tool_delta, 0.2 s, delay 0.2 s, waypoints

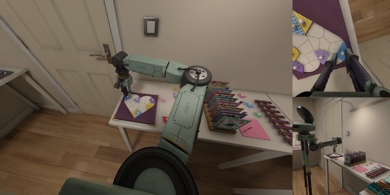R -130 486 474, 0 100 0, -88 0 47, 22. Base. Head 10 48. Camera 538, 0 74 67, 100 0 0

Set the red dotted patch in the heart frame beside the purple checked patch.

R515363482500500568500 B500500500 E497500
